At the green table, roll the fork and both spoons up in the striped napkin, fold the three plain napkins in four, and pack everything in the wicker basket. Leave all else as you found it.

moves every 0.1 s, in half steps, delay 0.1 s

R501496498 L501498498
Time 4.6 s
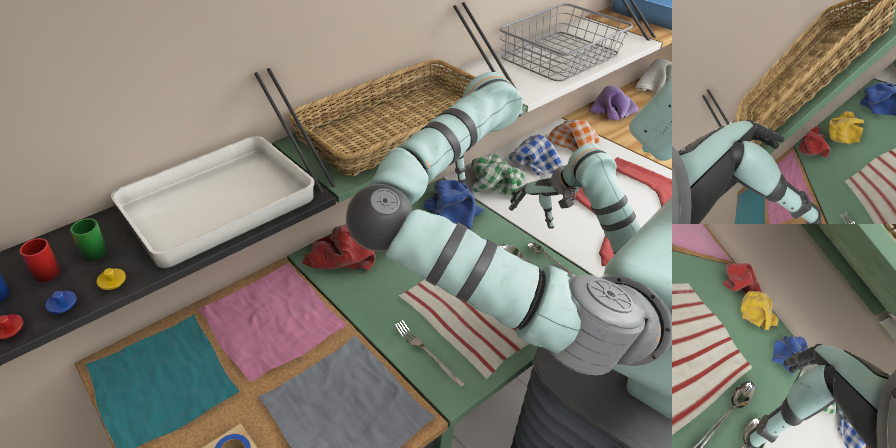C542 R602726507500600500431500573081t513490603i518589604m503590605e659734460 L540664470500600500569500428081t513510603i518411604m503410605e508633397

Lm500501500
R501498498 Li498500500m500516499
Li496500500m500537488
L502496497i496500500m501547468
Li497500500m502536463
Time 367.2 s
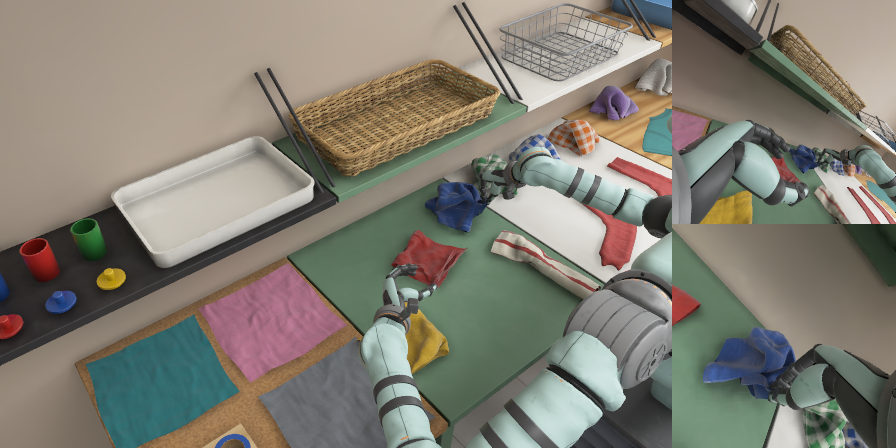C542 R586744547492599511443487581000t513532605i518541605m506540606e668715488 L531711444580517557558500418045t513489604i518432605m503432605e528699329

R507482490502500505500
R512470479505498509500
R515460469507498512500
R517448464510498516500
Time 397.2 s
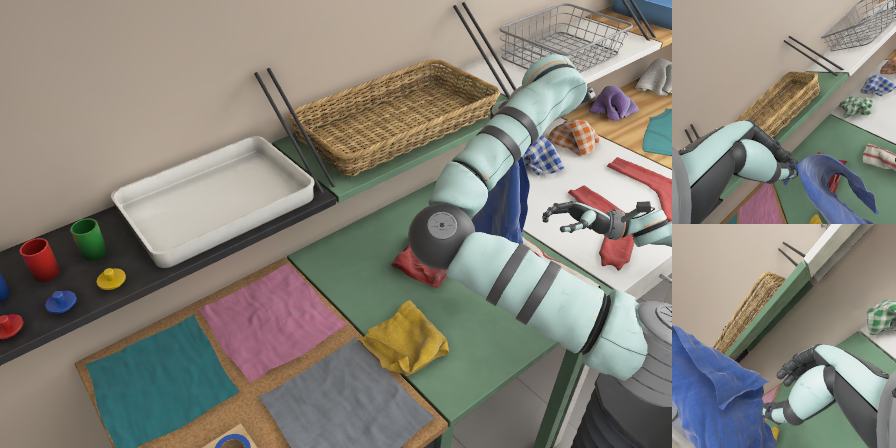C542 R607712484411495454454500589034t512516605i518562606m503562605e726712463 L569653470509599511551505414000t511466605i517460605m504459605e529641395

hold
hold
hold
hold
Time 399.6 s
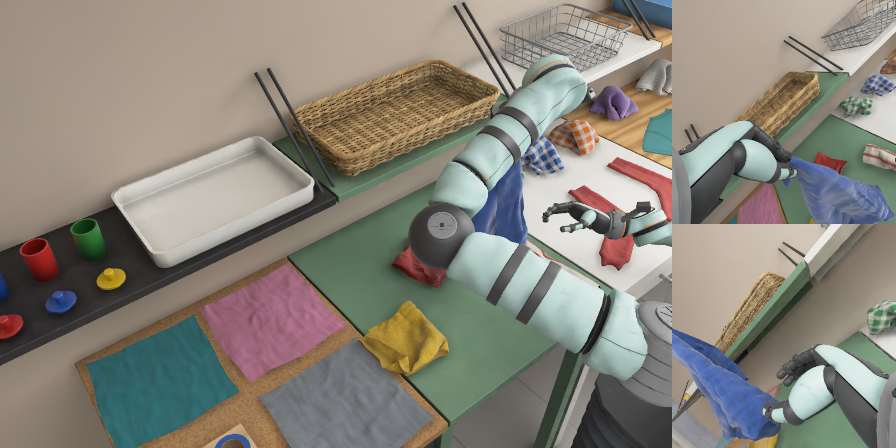C542 R607712484411495454454500589034t512516605i518562606m503562605e726712463 L569653470509599511551505414000t511466605i517460605m504459605e529641395

hold
hold
hold
hold
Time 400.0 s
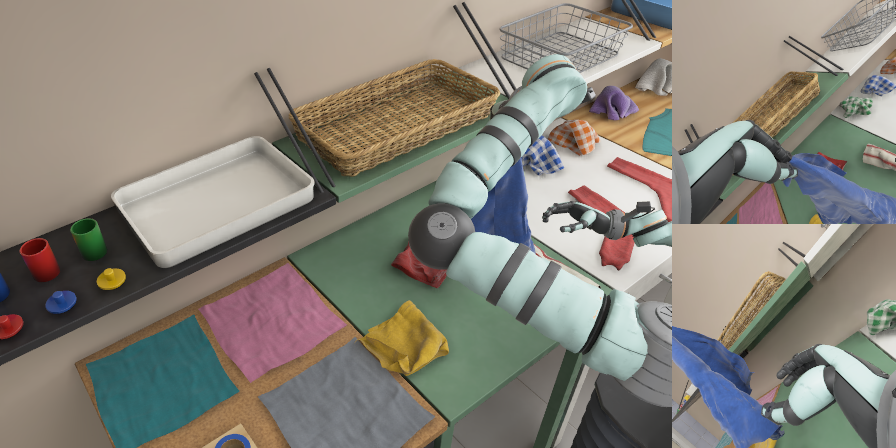C542 R607712484411495454454500589034t512516605i518562606m503562605e726712463 L569653470509599511551505414000t511466605i517460605m504459605e529641395

hold
hold
hold
hold
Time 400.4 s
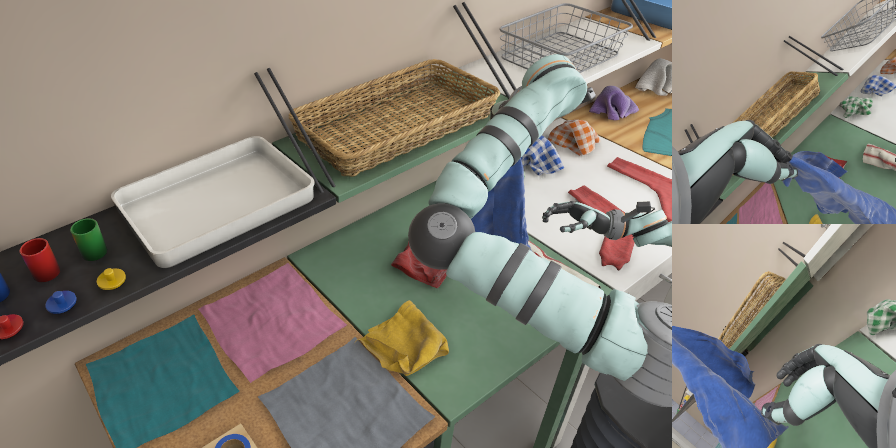C542 R607712484411495454454500589034t512516605i518562606m503562605e726712463 L569653470509599511551505414000t511466605i517460605m504459605e529641395

hold
hold
hold
hold
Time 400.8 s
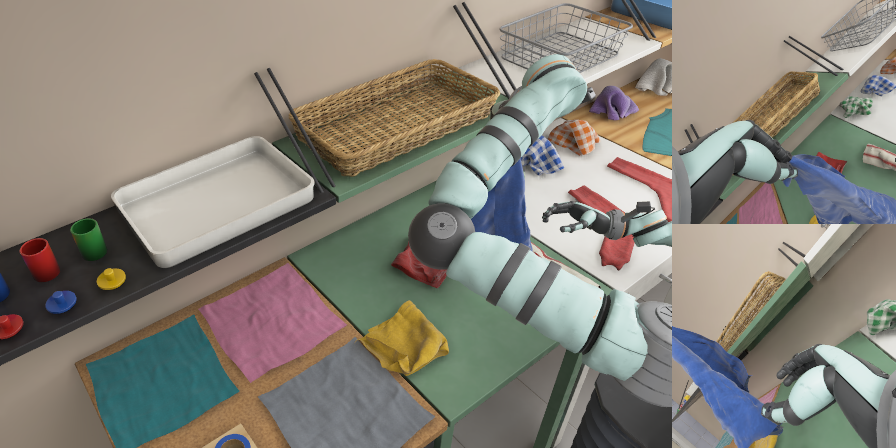C542 R607712484411495454454500589034t512516605i518562606m503562605e726712463 L569653470509599511551505414000t511466605i517460605m504459605e529641395

hold
hold
hold
hold
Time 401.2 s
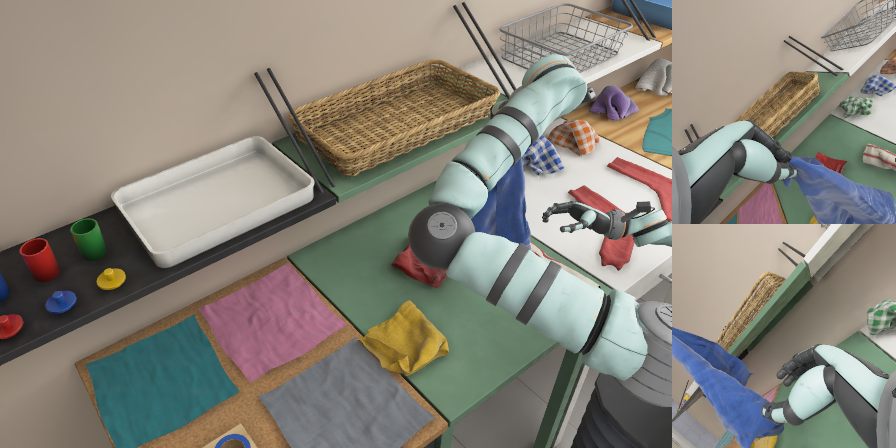C542 R607712484411495454454500589034t512516605i518562606m503562605e726712463 L569653470509599511551505414000t511466605i517460605m504459605e529641395

hold
hold
hold
hold
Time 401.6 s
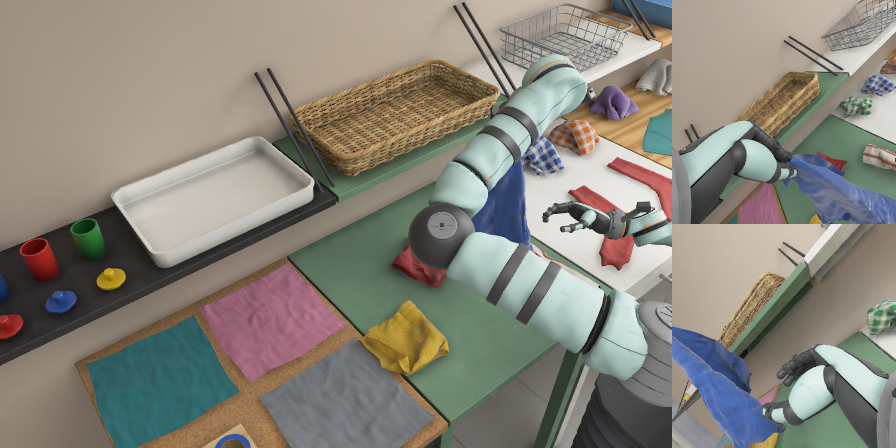C542 R607712484411495454454500589034t512516605i518562606m503562605e726712463 L569653470509599511551505414000t511466605i517460605m504459605e529641395

hold
hold
hold
hold
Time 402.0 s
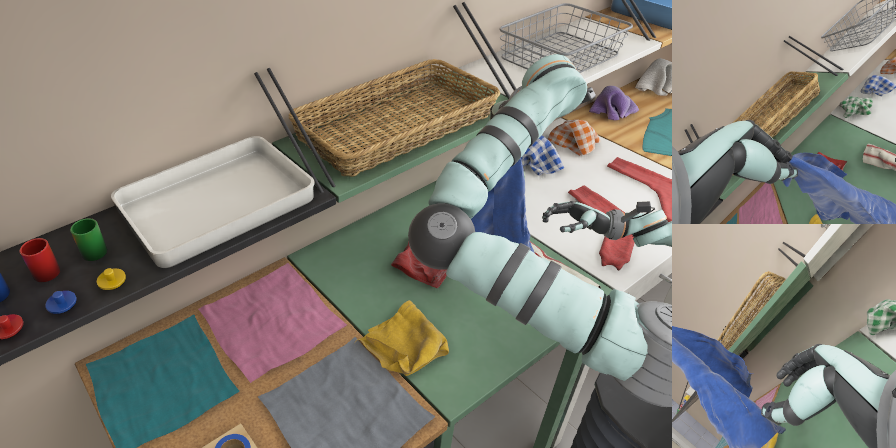C542 R607712484411495454454500589034t512516605i518562606m503562605e726712463 L569653470509599511551505414000t511466605i517460605m504459605e529641395

hold
hold
hold
hold
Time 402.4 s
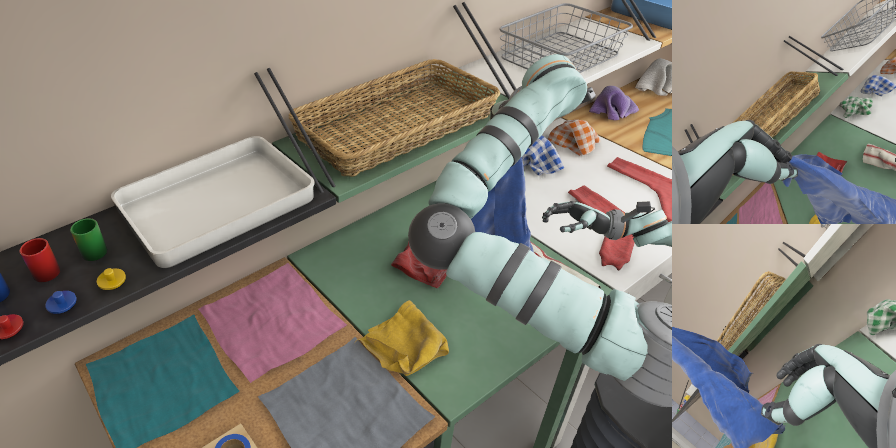C542 R607712484411495454454500589034t512516605i518562606m503562605e726712463 L569653470509599511551505414000t511466605i517460605m504459605e529641395

hold
hold
hold
hold
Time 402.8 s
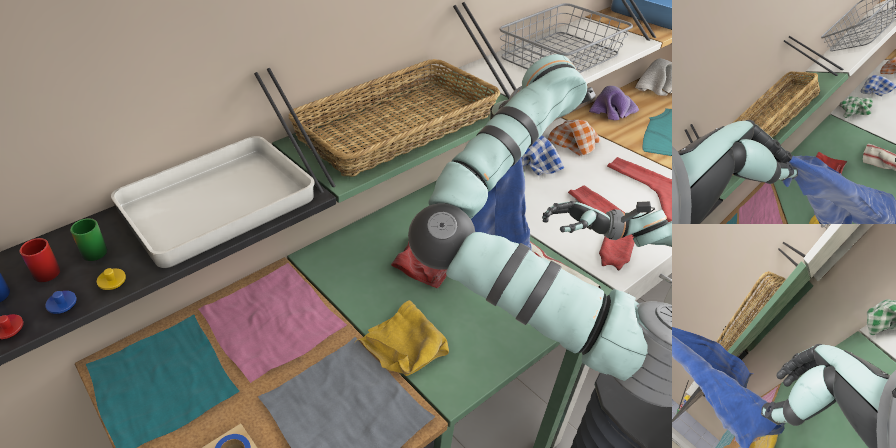C542 R607712484411495454454500589034t512516605i518562606m503562605e726712463 L569653470509599511551505414000t511466605i517460605m504459605e529641395

hold
hold
hold
hold
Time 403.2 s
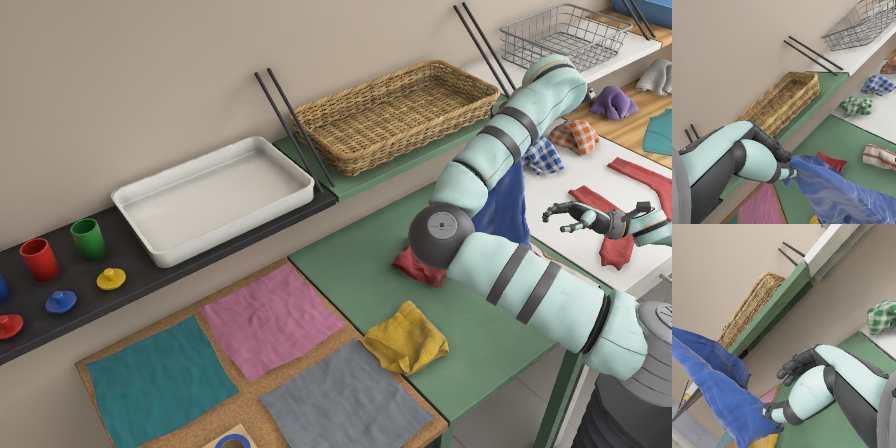C542 R607712484411495454454500589034t512516605i518562606m503562605e726712463 L569653470509599511551505414000t511466605i517460605m504459605e529641395

hold
hold
hold
hold
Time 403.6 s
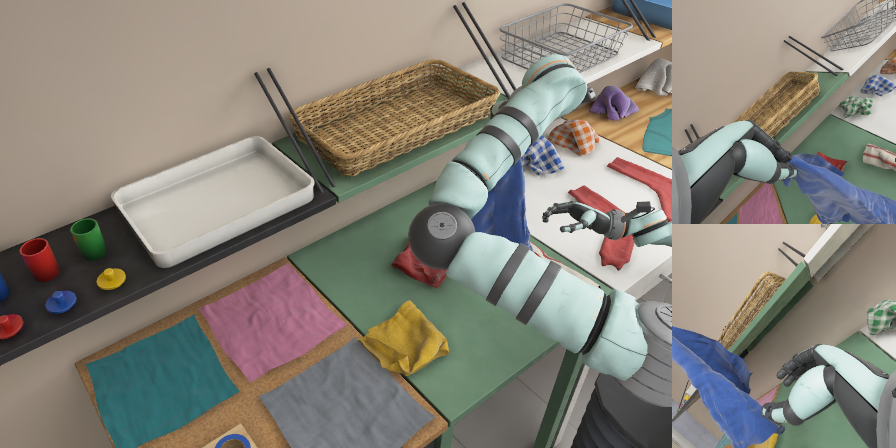C542 R607712484411495454454500589034t512516605i518562606m503562605e726712463 L569653470509599511551505414000t511466605i517460605m504459605e529641395

hold
R488492503499498502500t500499500i500501500m500501500
R471484510499494502500
R452478517499492502500
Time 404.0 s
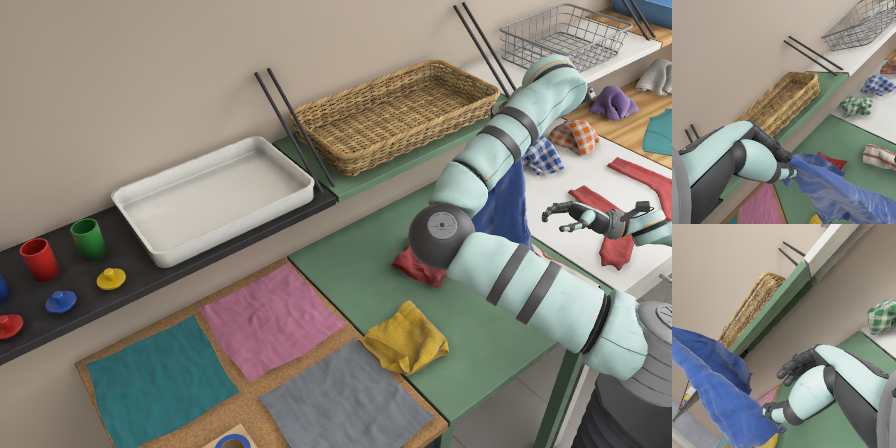C542 R606711484412494453453500588035t512516605i518563606m503563605e725712464 L569653470509599511551505414000t511466605i517460605m504459605e529641395

R440474524499490502500
R434472526497488501500
R437472525499488502500
R450476520499492502500
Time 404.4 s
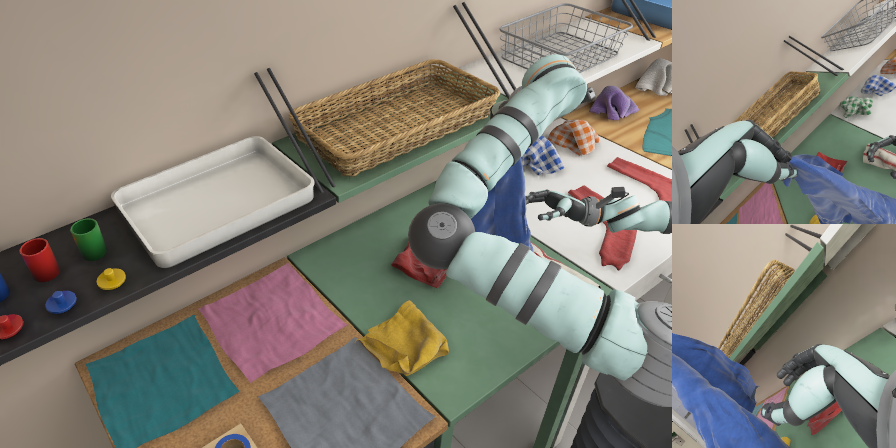C542 R592706490417492446445500584036t512515605i518563606m503563606e710706478 L569653470509599511551505414000t511466605i517460605m504459605e529641395

R465480512500494500500
R482488505 L502496496
R496494500500500500500
hold
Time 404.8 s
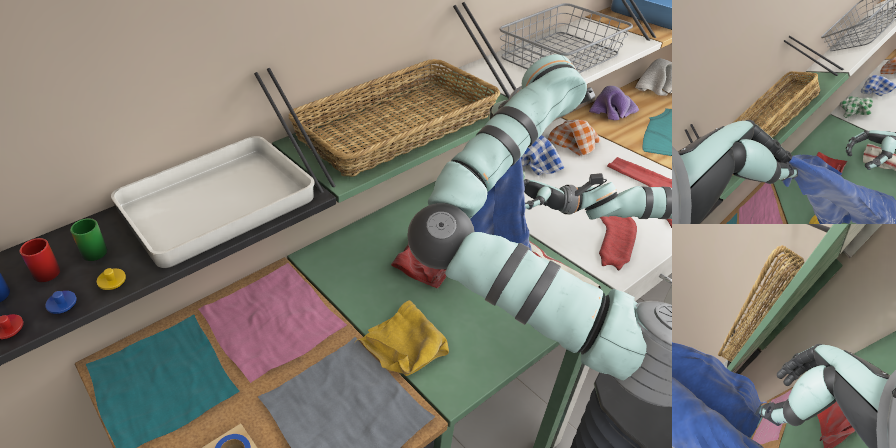C542 R585703493419491442442500581036t512515605i518563606m503563606e705703482 L569653470509599511551505414000t511466605i517460605m504459605e529641395

hold
hold
hold
hold
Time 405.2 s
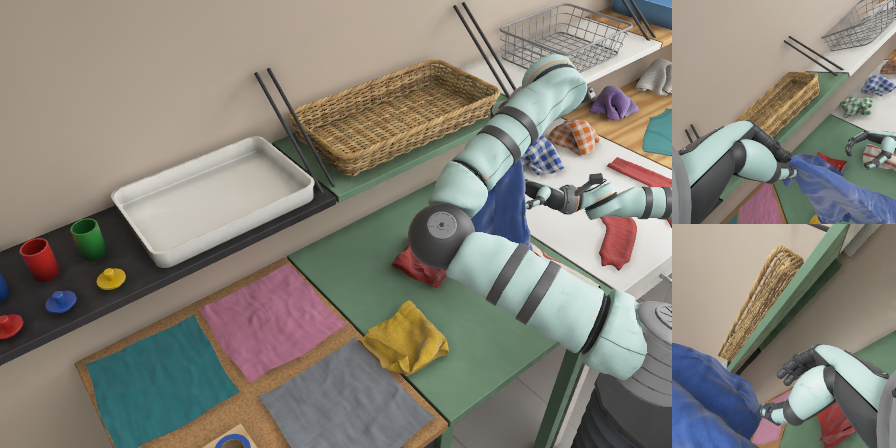C542 R585703493419491442442500582036t512515605i518563606m503563606e705704482 L569653470509599511551505414000t511466605i517460605m504459605e529641395

hold
hold
R497496496t500501500i500499500m500499500
R492496494
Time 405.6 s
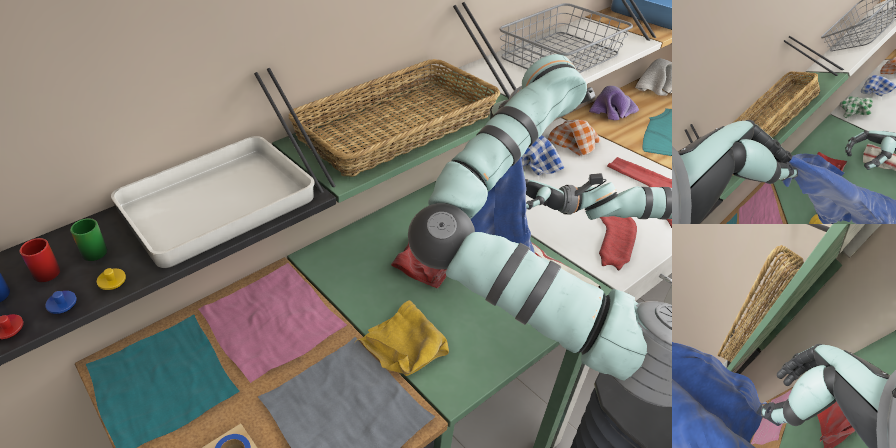C542 R585703493419491442442500582036t512515605i518563606m503563606e705704482 L569653470509599511551505414000t511466605i517460605m504459605e529641395

R487496489
R483496485
R477496482
R476498482
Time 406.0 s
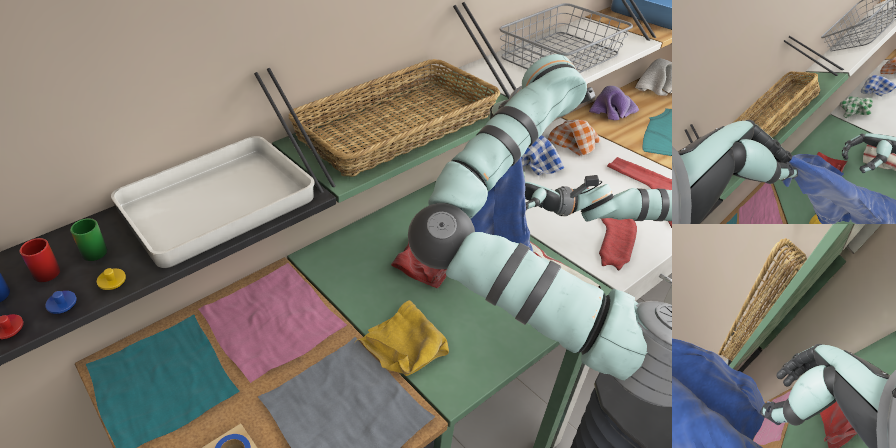C542 R581703490419491442442500582034t512516605i518562606m503562605e701705481 L569653470509599511551505414000t511466605i517460605m504459605e529641395

R474496481
R474494481
R476496482
R476496482
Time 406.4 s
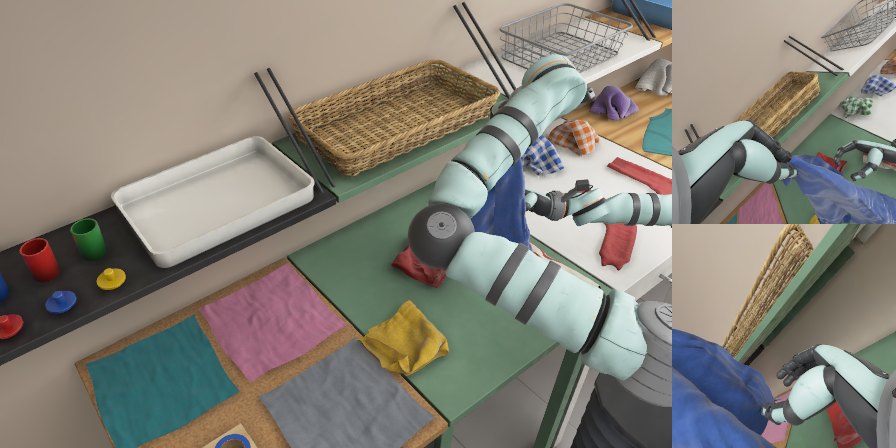C542 R576703487419491442442500582034t512516605i518562606m503562605e697707481 L569653470509599511551505414000t511466605i517460605m504459605e529641395

R477496482
R481496484
R486496489
R492496494
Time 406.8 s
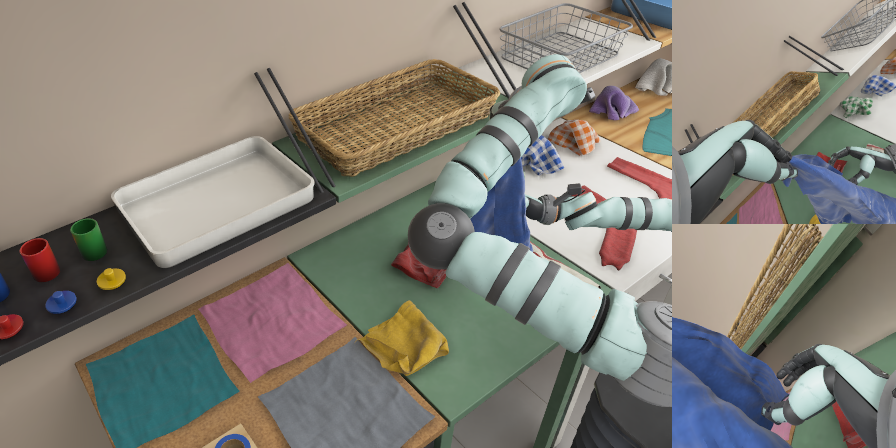C542 R571703484419491442442500582034t512516605i518562606m503562605e692709480 L569653470509599511551505414000t511466605i517460605m504459605e529641395

R496496494
hold
R501498498
hold
Rt500503500i500496500m500497500
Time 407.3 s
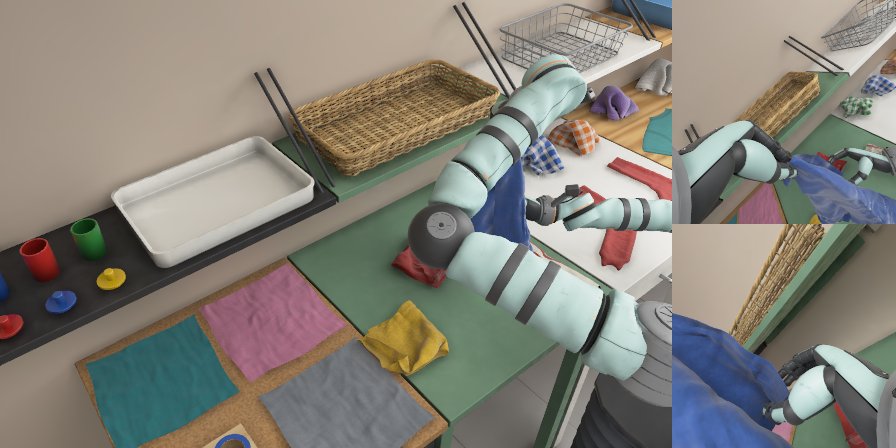C542 R570703483419491442442500582034t512516605i518562606m503562605e691709480 L569653470509599511551505414000t511466605i517460605m504459605e529641395

Rt500506500i500494500m500495500
Ri500494500m500494500
Rt500505500i500494500m500494500
Rt500505500i500494500m500494500
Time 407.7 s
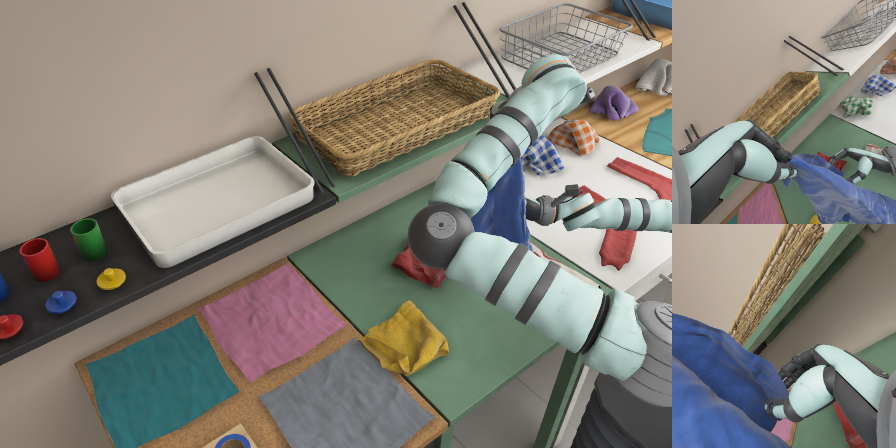C542 R570703483419491442442500582022t513521605i518556606m503556606e691709480 L569653470509599511551505414000t511466605i517460605m504459605e529641395

Rt500505500i500494500m500494500
Rt500505500i500494500m500494500
Rt500505500i500493500m500494500
Rt500506500i500493500m500494500
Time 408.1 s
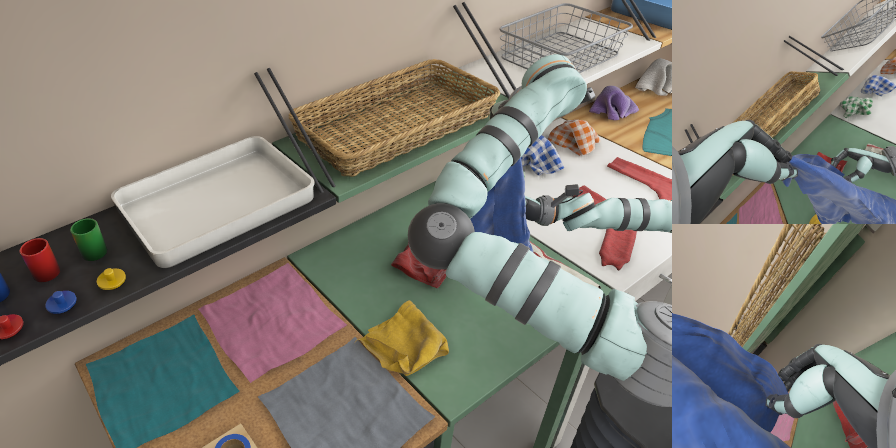C542 R570703483419491442442500582009t513527605i518549606m503549606e691709480 L569653470509599511551505414000t511466605i517460605m504459605e529641395

Rt500506500i500493500m500494500
Rt500506499i500493498m500494499
Rt500506500i500493498m500494500
Rt500506500m500494500
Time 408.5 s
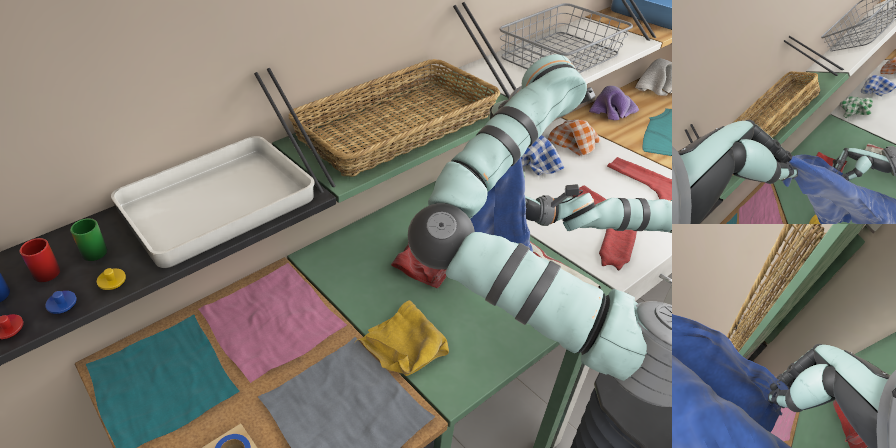C542 R570703483419491442442500582000t513531605i518542605m503543605e691709480 L569653470509599511551505414000t511466605i517460605m504459605e529641395

Rt501506498i499496498m500499499
Rt502514495i498491496m501496497
Rt503521492i498487494m501493496
Rt503522491i499486493
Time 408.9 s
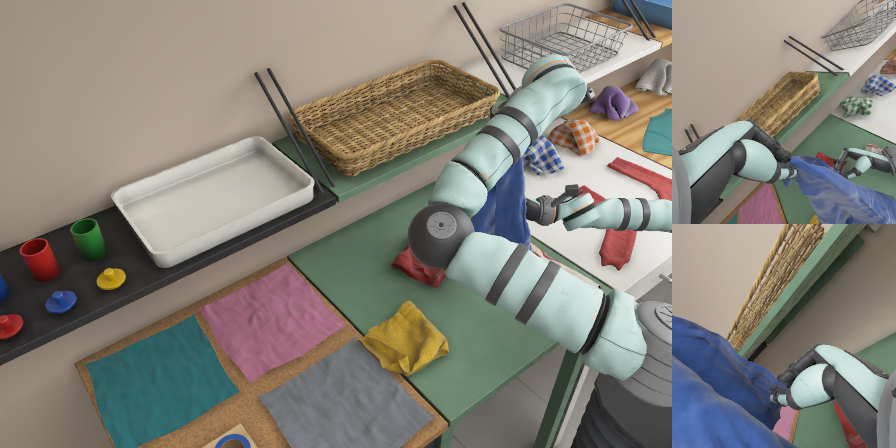C542 R570703483419491442442500582000t511533605i517541605m503541605e691709480 L569653470509599511551505414000t511466605i517460605m504459605e529641395

hold
hold
hold
hold
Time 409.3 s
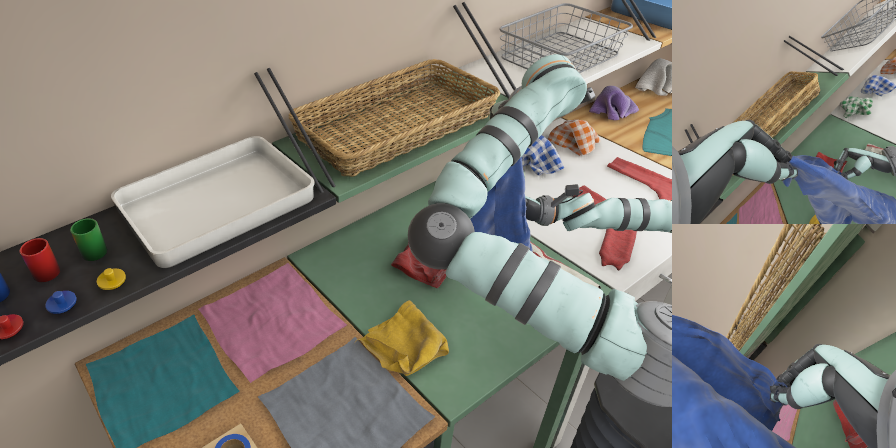C542 R570703483419491442442500582000t511534605i517540604m502540605e691709480 L569653470509599511551505414000t511466605i517460605m504459605e529641395

hold
hold
hold
hold
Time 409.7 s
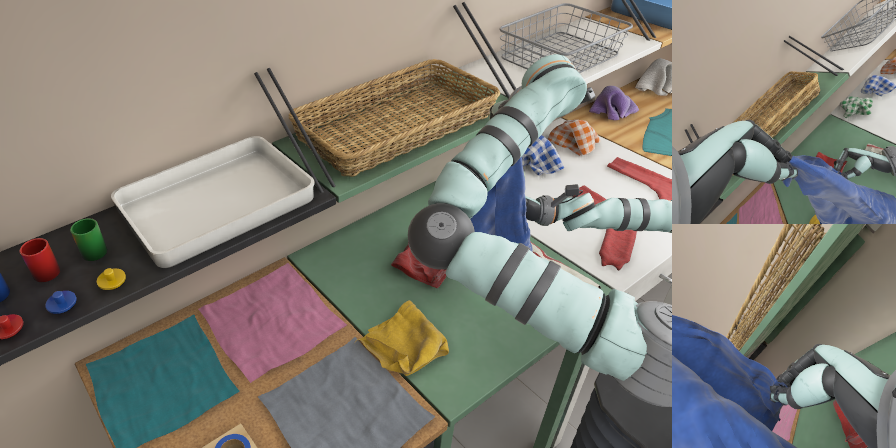C542 R570703483419491442442500582000t511534605i517540604m502540605e691709480 L569653470509599511551505414000t511466605i517460605m504459605e529641395

hold
R507494499502500496500 L498500495
R513490502505500494500 L496502494
R521486503511500487500 L492506489
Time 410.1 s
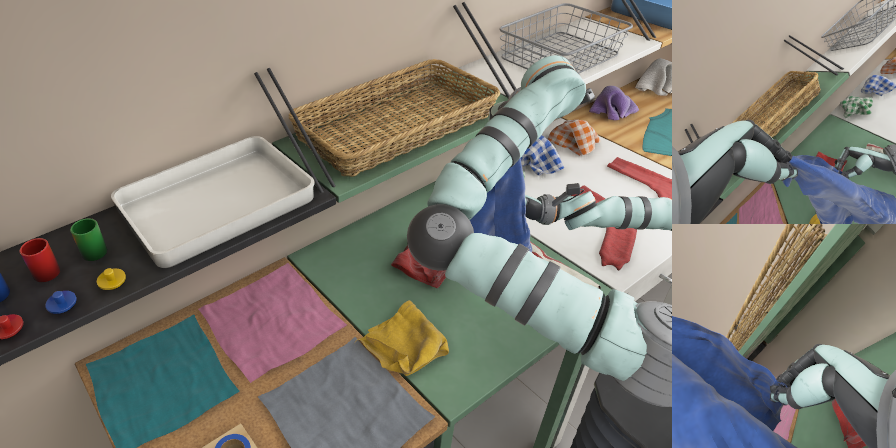C542 R571702484418494442442500582000t511534605i517540604m502540605e693707481 L568653470509599511551505414000t511466605i517460605m504459605e529642395

R531482506513500482500 L487510485499500497500
R537476507516500476500 L485514484497500496500
R539474507519498474500 L484518483
R539474507519498474500e529382545 L484520483499500497500
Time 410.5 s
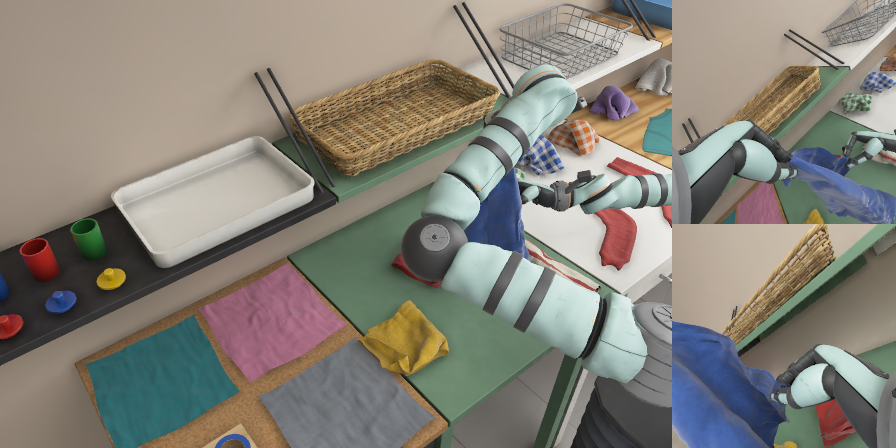C542 R578699485419512443442500582000t511534605i517540604m502540605e699696488 L565656467511599510551503414000t511466605i517460605m504459605e527644392

R539474507519500474500 L484520483498500495500
R537474507520500472500 L487520485e489528486
R533474505518498471500 L489520486499500497500e492528489
R531472504520498472500 L491520487e494524490
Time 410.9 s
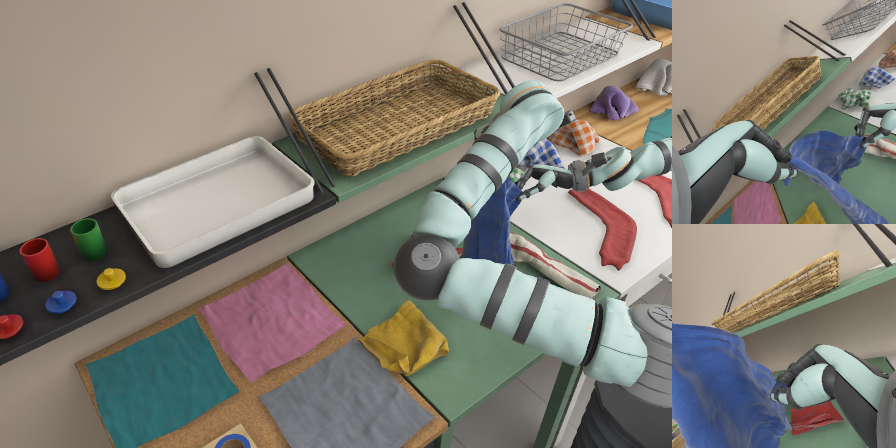C542 R587694488425539447442500582000t511534605i517540604m502540605e705664496 L562662464514599509551501414000t511466605i517460605m504459605e524650387

R530472501520498472500 L492520489498500499500
R527474500519498474500 L495520491499500497500
R526472501519498474500 L496522489
R525472499520496472500 L496522489501498498500
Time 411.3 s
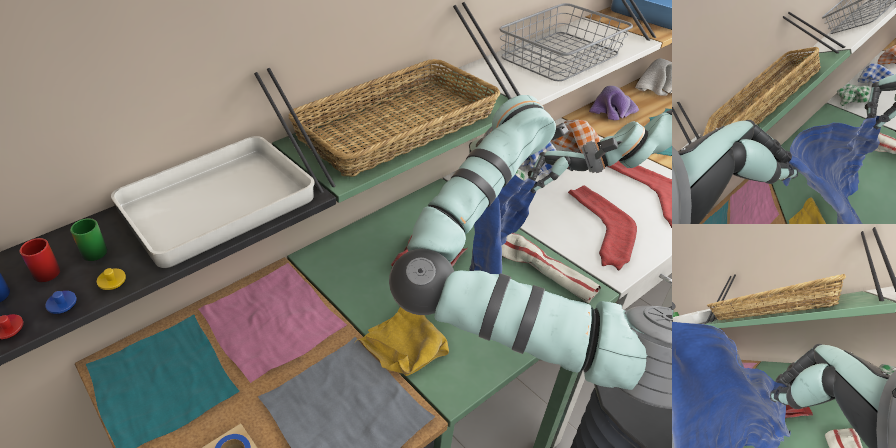C542 R593691489433558453442499581000t511534605i517540604m502540605e706646496 L561667462516598509551500414000t511466605i517460605m504459605e522653385

R523472498520496472500 L498522490
R523472498520498472500 L501524489501498498500
R521474497522498473500 L501524489
R520474496522496473500e477426469 L502524487501498498500
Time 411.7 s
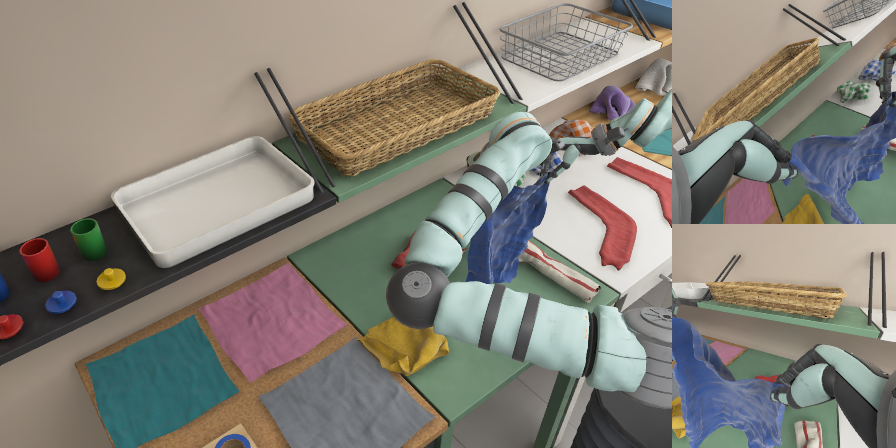C542 R599685489450579463440499580000t511534605i517540604m502540605e704623489 L560673460517598510552500415000t511466605i517460605m504459605e521658382

R518474495520496472500 L503524490
R515474496518498476500 L503522490
R512478494515498478500e486468482 L503518493502498501500
R509486495510498485500e490486493 L505512494
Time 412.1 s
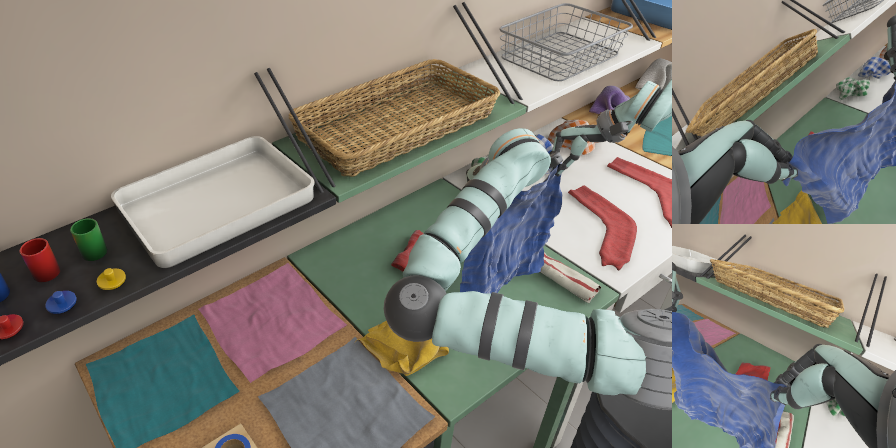C542 R603681489467591474438500579000t511535605i517540604m502540605e701611483 L560679459517598511553500415000t511466605i517460605m504459605e520662380

R505490498507500490500e494496499 L504506497500500500500
hold
hold
L502496496
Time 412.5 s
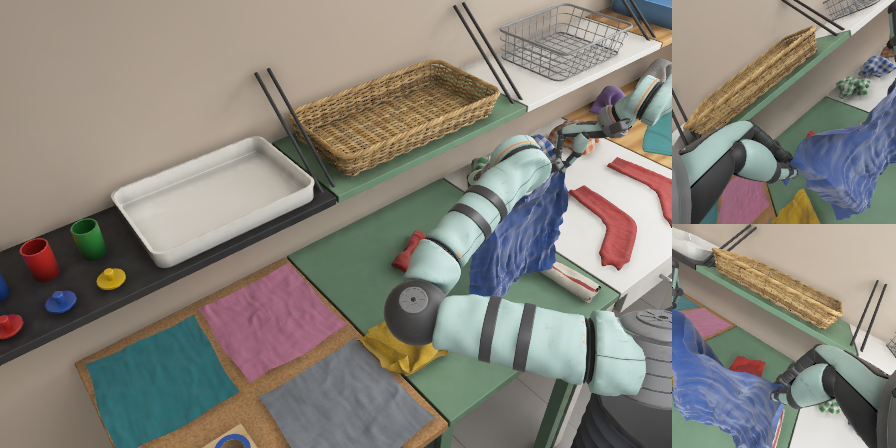C542 R604680489471593477438500579000t511535605i517540604m502540605e700611483 L561680459517598511553500415000t511466605i517460605m504459605e520662380

hold
hold
hold
hold
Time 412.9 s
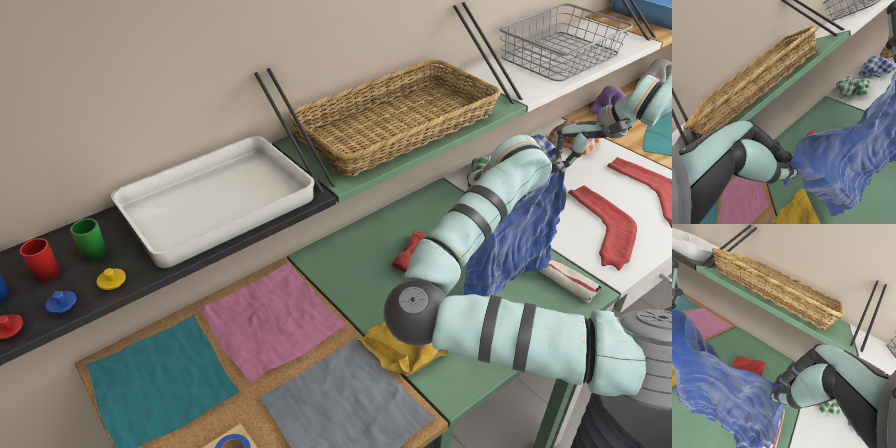C542 R604680489471593477438500579000t511535605i517540604m502540605e700611483 L561680458517598511553500415000t511466605i517460605m504459605e520662380

hold
hold
hold
hold
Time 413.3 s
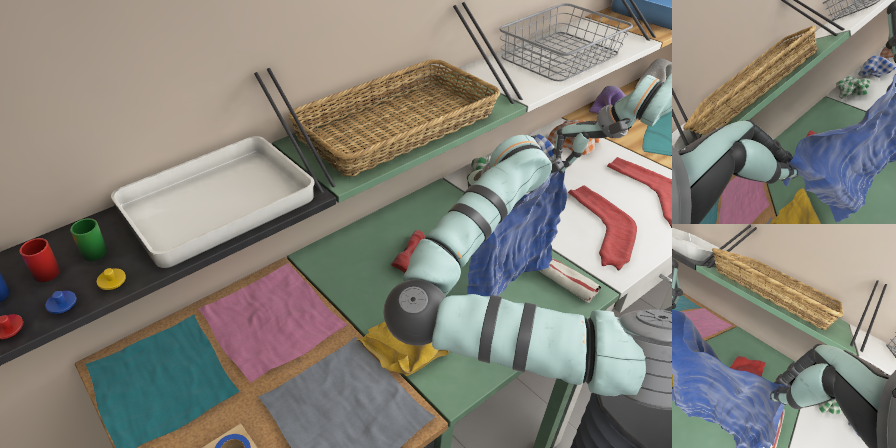C542 R604680489471593477438500579000t511535605i517540604m502540605e700611483 L561680458517598511553500415000t511466605i517460605m504459605e520662380

hold
hold
hold
hold
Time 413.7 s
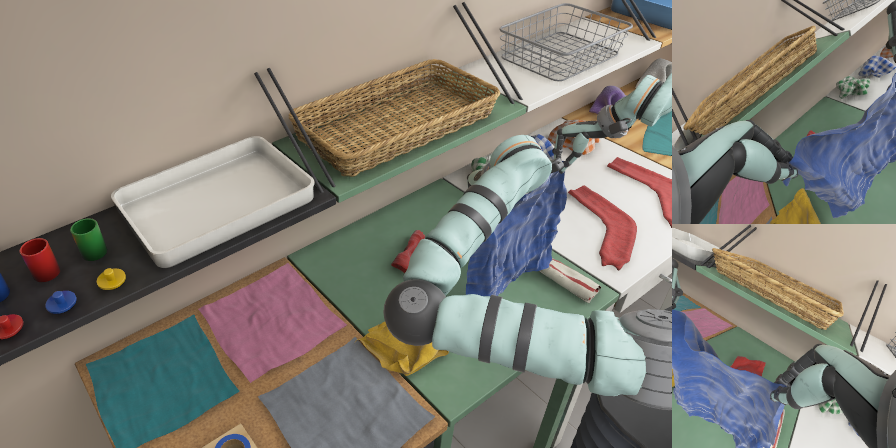C542 R604680489471593477438500579000t511535605i517540604m502540605e700611483 L561680458517598511553500415000t511466605i517460605m504459605e520662380

hold
hold
hold
hold
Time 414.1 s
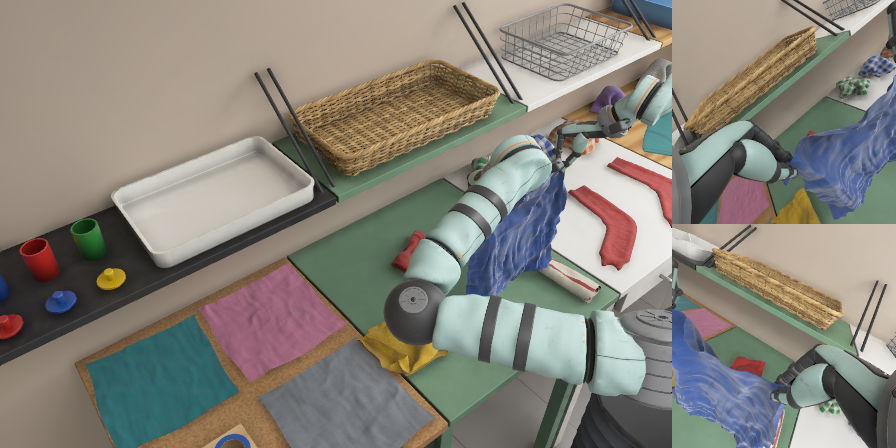C542 R604680489471593477438500579000t511535605i517540604m502540605e700611483 L561680458517598511553500415000t511466605i517460605m504459605e520662380

hold
hold
R497498501 L494498499501500498500
R492498507503500499500 L485498504504500497500
R484500515505500498500 L472502507506500496500
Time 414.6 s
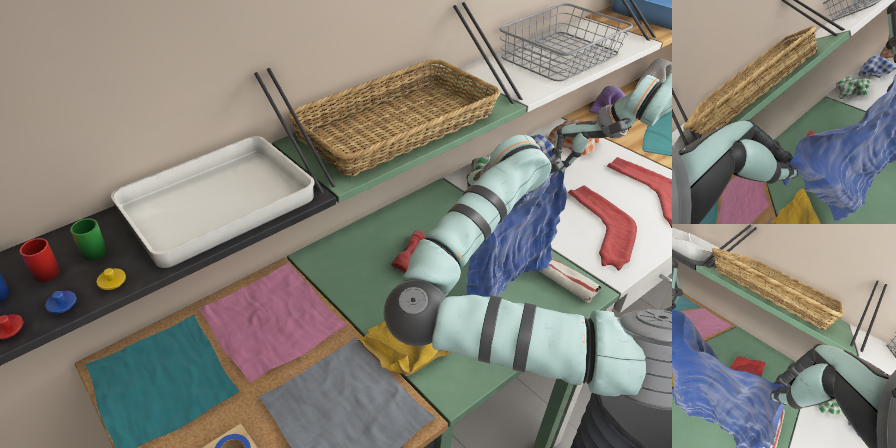C542 R603680490471593477438500579000t511535605i517540604m502540605e699611483 L560680459518598511553500415000t511466605i517460605m504459605e520663379

R477506520507500499500 L462504510506500496500
R474512525507500499500 L457510515509500495500e501540485
R474516527507500499500 L458518518511500496500e503548484
R476520526509500500500 L465524518511500496500e506544487
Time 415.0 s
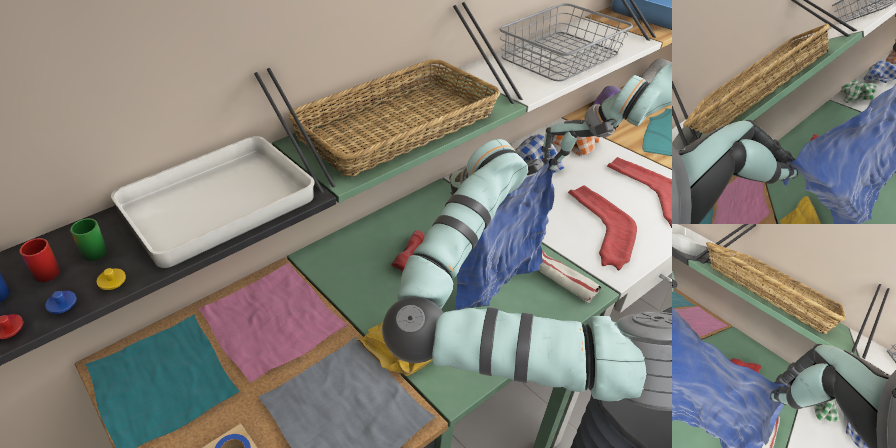C542 R598683495472594481438497578000t511535605i517540604m502540605e692612485 L551682462521596517553503415000t511466605i517460605m504459605e520671375

R481526522509500500500 L475528519510500498500e508540493
R486536515508500502500 L486536515508500502500e509542495
R493542510505500504500 L494542508505500503500e509540495
R507542495503500504500 L507542495e508536488
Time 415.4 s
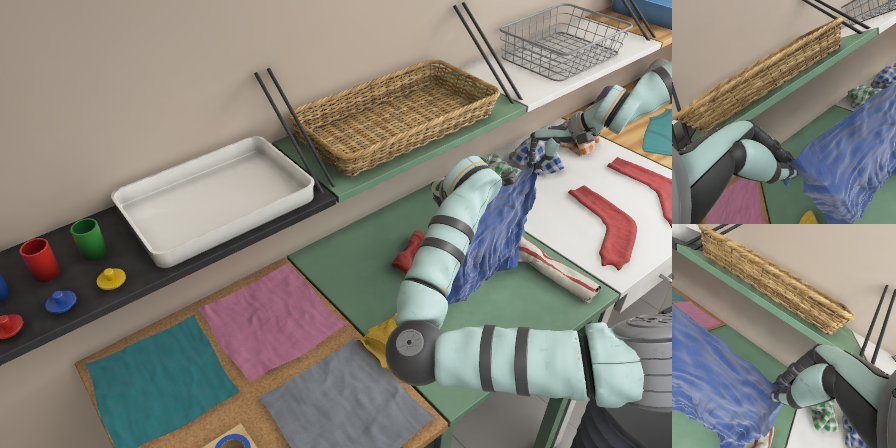C542 R594689500472595486438493578000t511535605i517540604m502540605e688615488 L546689466522595522553507416000t511466605i517460605m504459605e521678373

R518538477 L518538477
R521536470 L522536468
R522538468498500499500 L522538468498500499500
R521538470496500498500 L521538470496500498500
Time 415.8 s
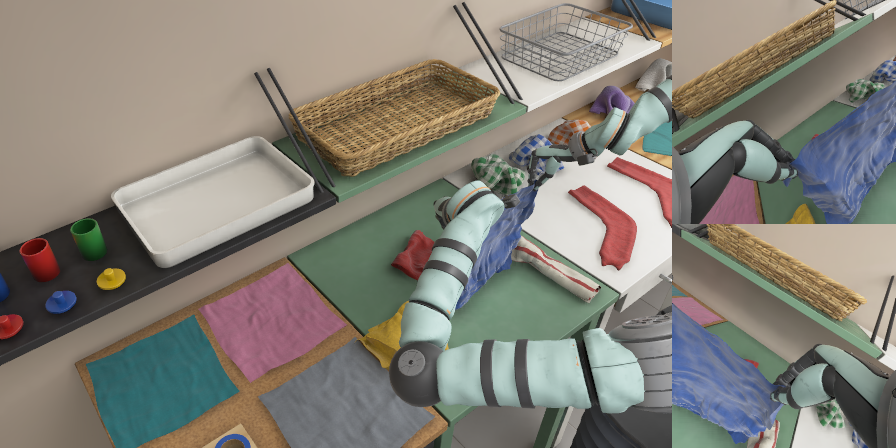C542 R596698497471595487438491578000t511535605i517540604m502540605e689622491 L549698463522595523553509416000t511466605i517460605m504459605e522684368

R520538472497500496500 L520536472496500498500
R521536470497500496500 L520534472496500498500
R522534468496500498500e497518507 L524534469495500497500
R525532467495500496500 L525532467495500497500
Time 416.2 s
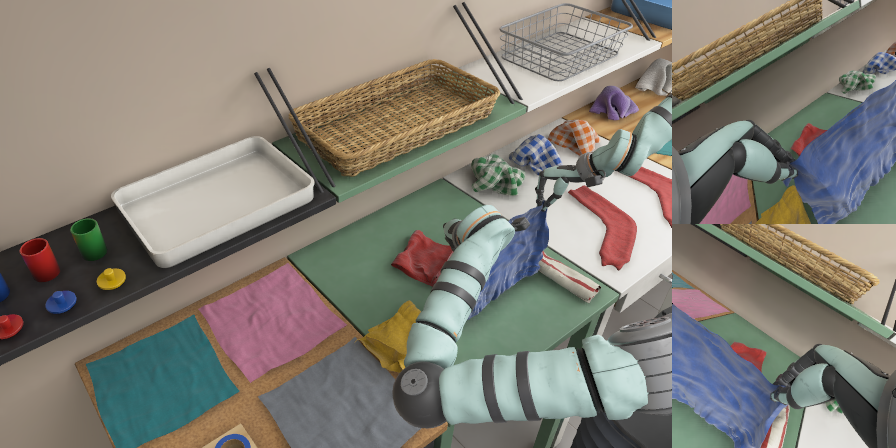C542 R601707490472595485438494578000t511535605i517540604m502540605e689628494 L553707456523595521553506416000t511466605i517460605m504459605e523689363

R525530466494500495500 L524530465495500496500
R526528464494500495500 L524528465494500495500
R526528464495500496500 L525528466493500497500
R524528463495500496500 L525528466493500497500
